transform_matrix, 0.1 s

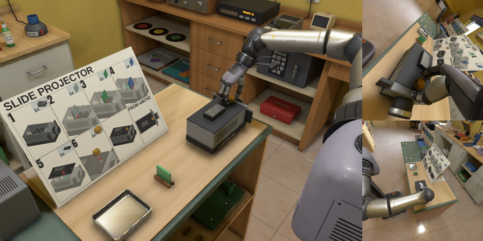R 446 -359 920, -2 -2 -100, 41 91 -3, 32, tips 12 17 104, 20 61 105, 5 62 105, -9 34 55. Base. Camera 101 423 1483, 45 -65 -62, -82 -57 0
matrix: -0.914 0.405 -0.016 0.446 0.405 0.914 -0.023 -0.359 0.005 -0.027 -1.000 0.920; gripper: 0.032; thumb: 0.012 0.017 0.104; index: 0.020 0.061 0.105; middle: 0.005 0.062 0.105; ring: -0.009 0.034 0.055
base: 0.000 0.000 0.000

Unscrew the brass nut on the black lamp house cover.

matrix: -0.561 0.828 -0.005 0.449 0.828 0.561 -0.003 -0.355 0.001 -0.006 -1.000 0.921; gripper: 0.026; thumb: 0.013 0.023 0.104; index: 0.020 0.060 0.105; middle: 0.005 0.060 0.104; ring: -0.009 0.034 0.054
